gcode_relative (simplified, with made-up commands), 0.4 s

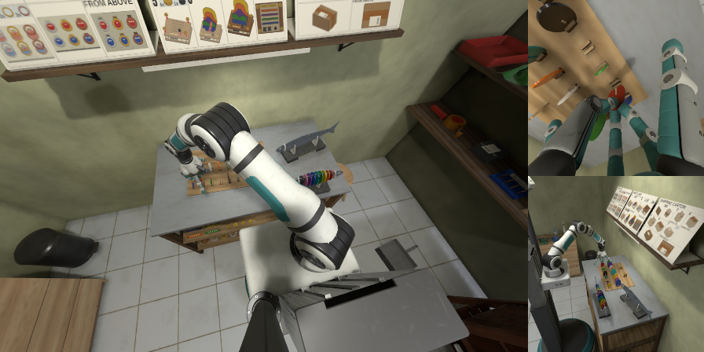R 543 394 109, 0 0 -100, 6 100 0, 2, tips 0 -8 146, 97 -32 142, 6 7 148, -6 7 147, -99 -32 141. Base. Head -14 59. Camera 8 173 896, 50 -13 -86, -24 -97 0

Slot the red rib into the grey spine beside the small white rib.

G91 G1 X5.5 Y-34.8 Z51.6 A0.0 B-0.1 C0.5 S0.0
M100 (index) -1.4 0.3 0.2
M100 (little) 6.8 2.4 3.5
